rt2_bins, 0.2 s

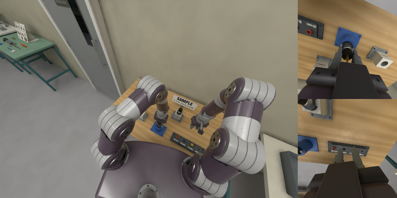R 355 -261 171, 0 0 -100, 0 -100 0, 30. L 357 -8 135, -1 0 -100, 20 98 0, 33. Base. Camera 16 13 881, 59 12 -80, 19 -98 0

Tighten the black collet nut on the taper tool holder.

0 128 128 128 128 128 128 174 128 128 128 128 128 105 135 128 128 128
